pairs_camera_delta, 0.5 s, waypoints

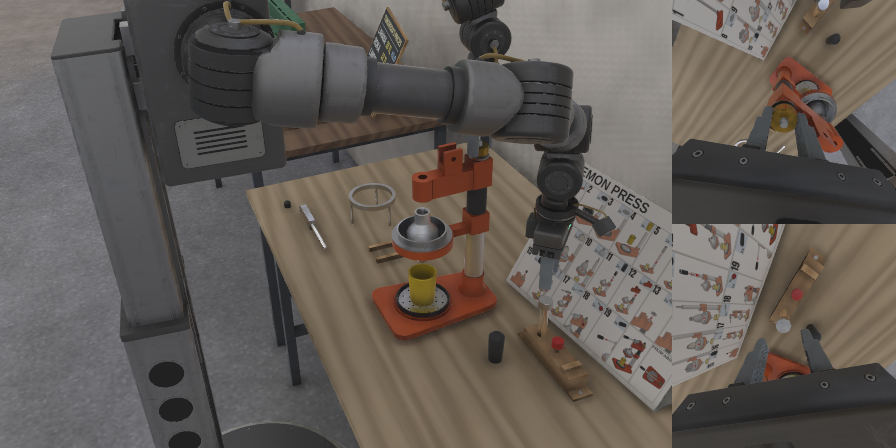R 382 89 1273, 7 84 54, -45 51 -74, 45. L 268 -147 1324, 7 84 54, -70 43 -58, 31. Base. Camera 973, -6 -84 -54

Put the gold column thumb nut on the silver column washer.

R: position x=+0 y=+0 z=+0 | L: position x=+0 y=+1 z=+1 rotation rx=+4.0 ry=+50.8 rz=+33.2 grip=-31 | base forward=+0 left=+0 turn_left=+0.0
